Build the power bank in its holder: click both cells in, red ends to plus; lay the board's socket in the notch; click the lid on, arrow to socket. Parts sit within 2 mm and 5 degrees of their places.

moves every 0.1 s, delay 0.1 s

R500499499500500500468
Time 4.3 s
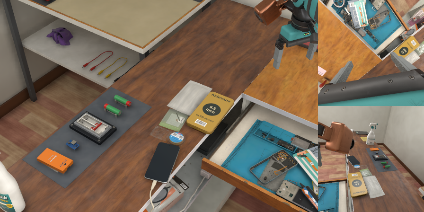C543 R600696504500600500408500462110

R495500499500501500500
R488501499500502500500
R473504500500505500500
R457507501500509500500
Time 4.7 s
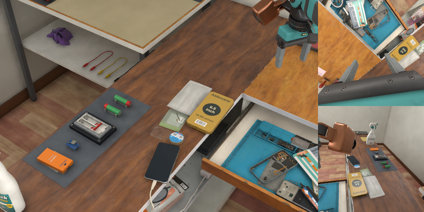C543 R598697504500600500407500463078

R442511502500512500500
R435512502500513500500
R432512502500513500500
R431511502501513501500
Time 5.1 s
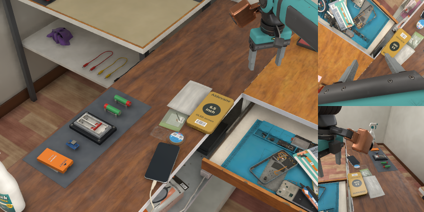C543 R576701505501600499403500478078

R431512502501514501500
R432512502500514501500
R432513502500514500500
R431513502500513500500
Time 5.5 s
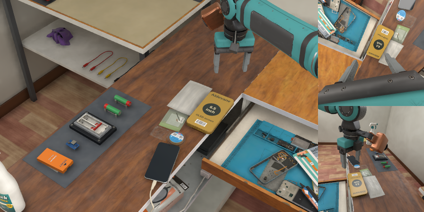C543 R551706506500600500400500496078

R431513502500513501500
R432512502500513501500
R433513502500514501500
R433514502500514501500
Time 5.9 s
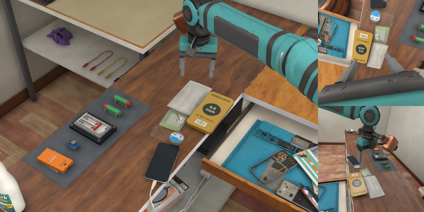C543 R525712507501600500401501513078

R433515502500514501500
R433515503500513500500
R433516503500513500500
R434517503501513501500
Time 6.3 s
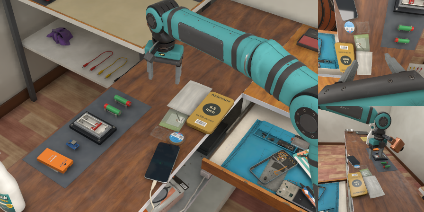C543 R499718508501600500405501531078

R435519502501514501500
R436521502500514501500
R439525502500513501500
R444528502500512501500
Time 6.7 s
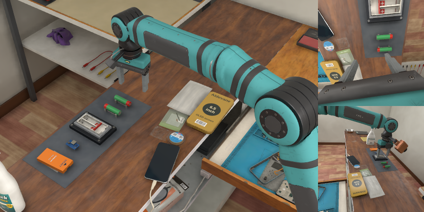C543 R474725509501600500412500547078

R458527501500510500500
R475523500500508500500
R491514500
R499505500
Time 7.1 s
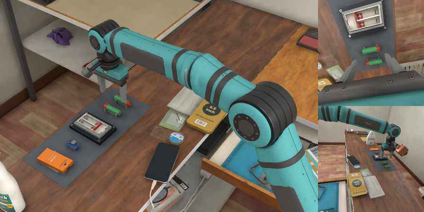C543 R459736510501600500419501558078

R501500500500500501500
hold
hold
hold
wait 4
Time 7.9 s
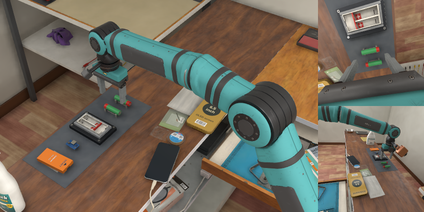C543 R459737510500600500419500558078

hold
R502497499
hold
R502497499
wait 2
R500506498
R499514497
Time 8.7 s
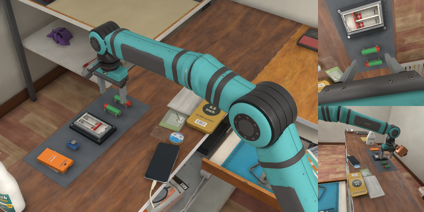C543 R459736509500600500419500558078

R498519496
R498518497
R499516497
R499513497
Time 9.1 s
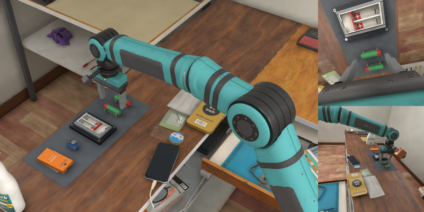C543 R458743508500600500419500558078

R500510498
R500507498
R501504499
hold
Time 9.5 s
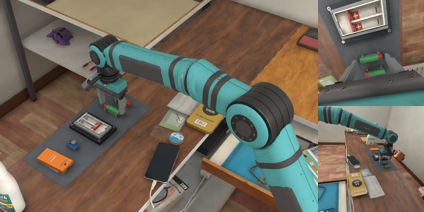C543 R458748508500600500419500558078

hold
R501498500500500500472
hold
hold
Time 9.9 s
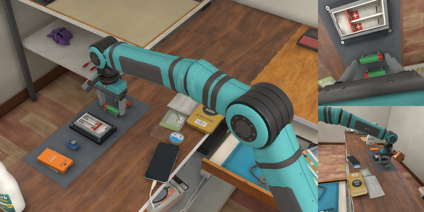C543 R458748508500600500419500558076

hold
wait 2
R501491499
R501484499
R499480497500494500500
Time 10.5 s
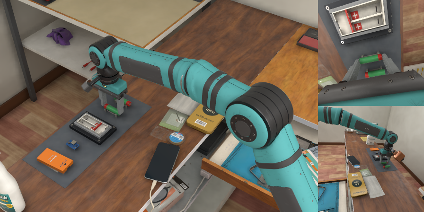C543 R458748508500600500419500558063

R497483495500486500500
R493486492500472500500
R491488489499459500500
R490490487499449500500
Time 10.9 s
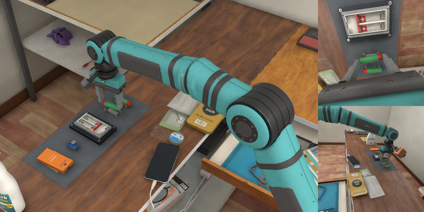C543 R456742506500600500410500544065

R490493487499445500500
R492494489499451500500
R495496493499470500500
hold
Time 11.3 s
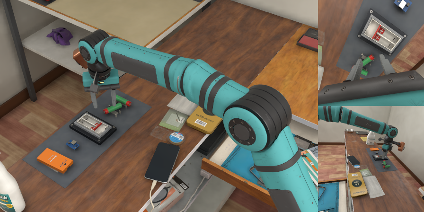C543 R452739502502600499402501478050

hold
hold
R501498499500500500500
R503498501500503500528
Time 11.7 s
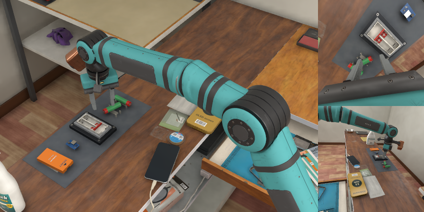C543 R452739501502600499405501468050

R506499506500509500500
R513499515501521500500
R521498525501536501500
R528498532501548501500
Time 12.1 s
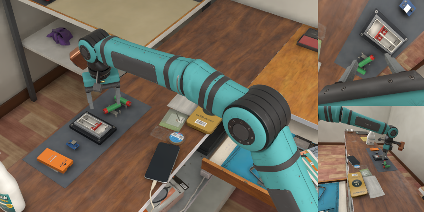C543 R454739504502600499402502480078

R531500536501553501500
R527504532501548500500
R518507522501536500500
R510507510501522500500
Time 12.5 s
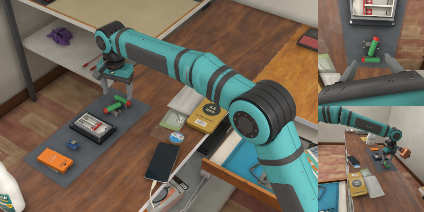C543 R464740516500600499409500542078

R504504503
hold
hold
hold
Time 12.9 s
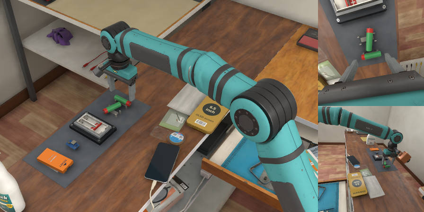C543 R466742519500600500419500559078

hold
R501503499
R501509499
R501512499
R501511499
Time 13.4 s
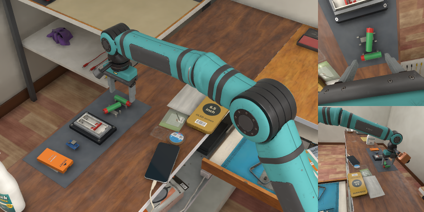C543 R466744519500600500419500558078

R501508499
R501505500
R501502500
hold
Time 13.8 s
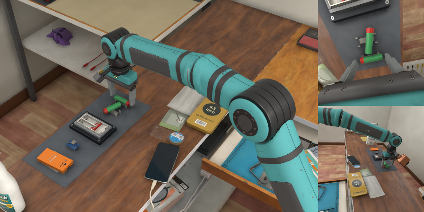C543 R466748519500600500419500558078

R501499499500500500472
hold
hold
hold
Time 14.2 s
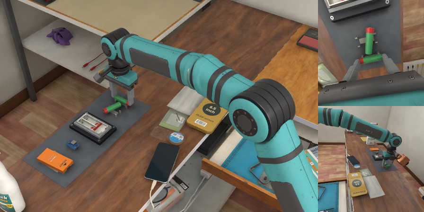C543 R466748519500600500419500558063

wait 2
R501491500
R500483498
R492473489
R482470477
R472473465499500499500
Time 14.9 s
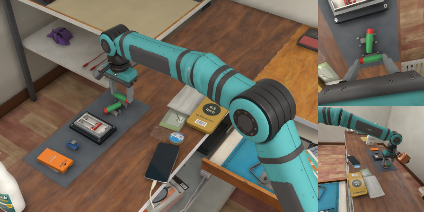C543 R465743518500600500419500558063

R466480458
R463488454498500498500
R462493454498500498500
R464500456
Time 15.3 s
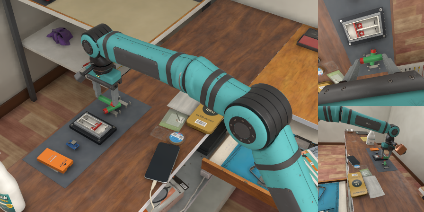C543 R453736503502600499419502558063

R468506460499500499500
R478511471499500499500
R488511483
R496507494
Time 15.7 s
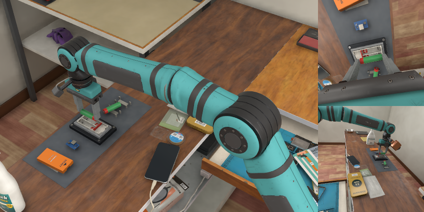C543 R440738489504600498419505558063

R499502498
hold
hold
hold
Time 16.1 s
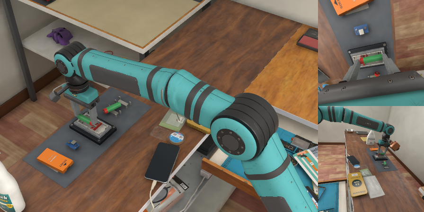C543 R439740487504600497419505558063

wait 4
R501501499
R501504500499500500500
R501505500
R501504500
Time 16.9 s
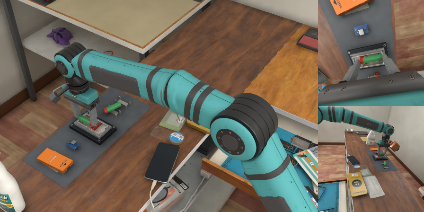C543 R439741487504600497419505558063

hold
R500499500
R500499500501500501500
R501499500502500502500
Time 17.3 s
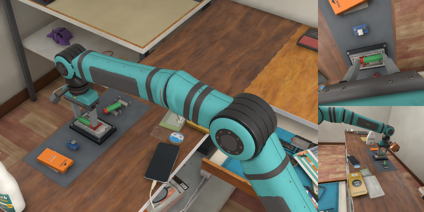C543 R439743487504600496419506558063

R502499499503500503500
R502499499503500503500
R501503499
R501506499
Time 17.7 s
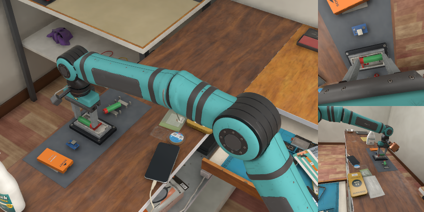C543 R439743487501600500419501558063

R502509499500500501500
R502512499
R501513499
R501511500
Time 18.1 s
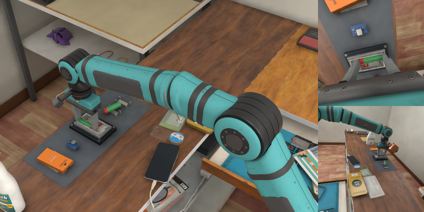C543 R439745487500600500419500558064

R501512500
R501511500
R501505500
R501499499
R501498499
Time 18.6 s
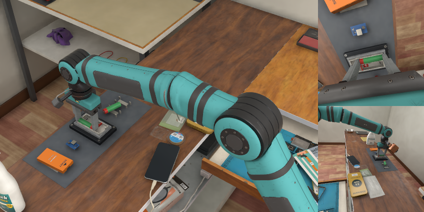C543 R439746487500600500419500558064

hold
hold
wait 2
R501498500500500500514
hold
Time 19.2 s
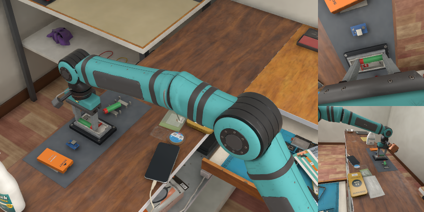C543 R439746487500600500419500558063

hold
hold
R501495499
R501490499
R505485504500497500500
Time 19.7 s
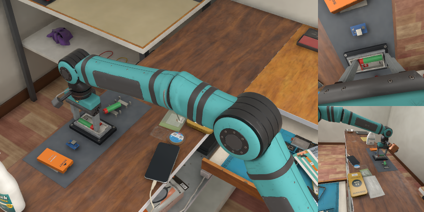C543 R439745487500600500419500558077

R512484513500491500500
R520487522500479500500
R524491528500465500500
R526494531500453501500
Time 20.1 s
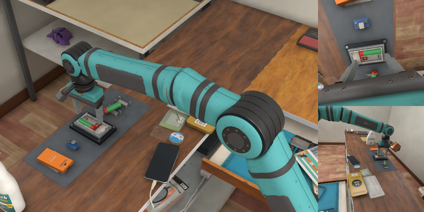C543 R442741491500600500412500548077

R526496531500447501500
R526499530500445500500
R525502528500446500500
R520505523500454500500
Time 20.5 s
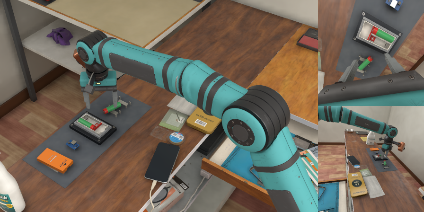C543 R452739503500600500401500485077

R514506515500468501500
R507505507500481501500
hold
hold
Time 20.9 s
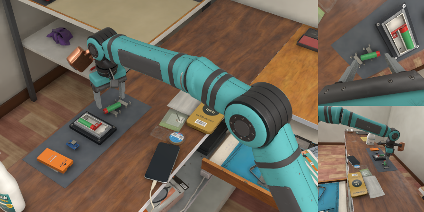C543 R457742510500600499419499442077

hold
hold
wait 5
R501503499
R501508499
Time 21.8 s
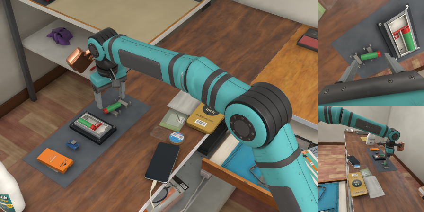C543 R457742510500600499420499440077

R502511499501500500500
R502511499
R501508499
R501505500
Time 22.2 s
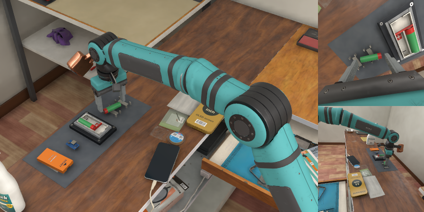C543 R457746510500600500420500440077

R501502500
hold
hold
R501498499500500500472
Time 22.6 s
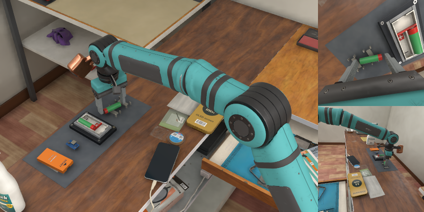C543 R457748510500600500420500440077

hold
hold
hold
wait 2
R501491500
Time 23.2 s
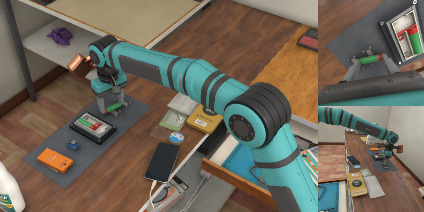C543 R457748510500600500420500440064

R500484499500499500500
R498480496500494500500
R495481493500487500500
R492484489499474499500
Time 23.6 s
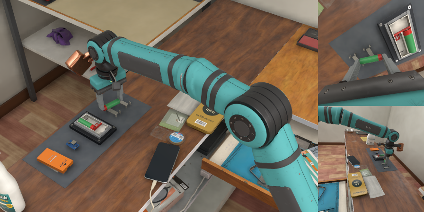C543 R457743509500600500423500437064

R490486485499462499500
R487489483498453499500
R487491482498449500500
R486494482498447500500
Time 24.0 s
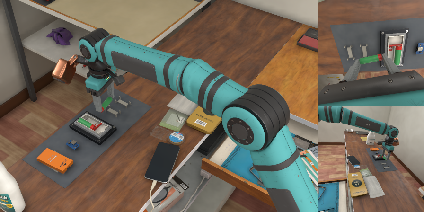C543 R452739504502600499463500407064

R486495482498447500500
R487496482497447500500
R487498482497447500500
R487501482497449500500
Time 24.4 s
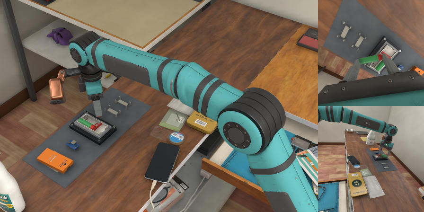C543 R447738497503600498531497405064

R488503484497453500500
R492505490498464500500
R496505494498476500500
R500502497499488500500
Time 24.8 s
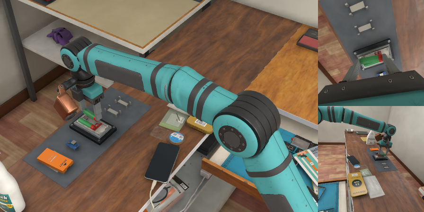C543 R442740492504600497577495436064

R501500499
hold
hold
hold
hold
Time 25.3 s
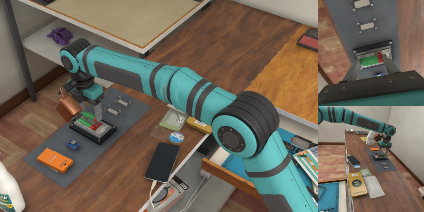C543 R442741492505600497581494441064

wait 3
R501500500
R502503500
R502504500
R501503500
hold
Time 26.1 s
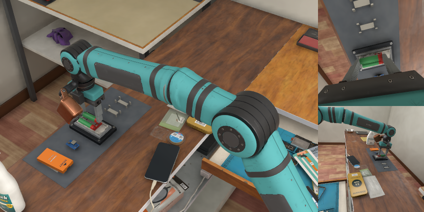C543 R443742492505600497581494441064

R500500500
R500499500501500501500
R501499500502500502500
R502499499502500503500
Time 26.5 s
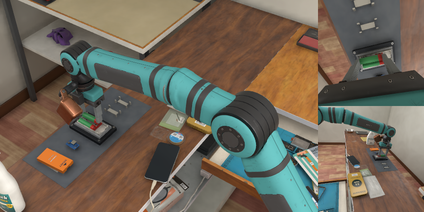C543 R442743492504600497581495441064

R502500499502500504500
R501503499
R501506499
R502509499
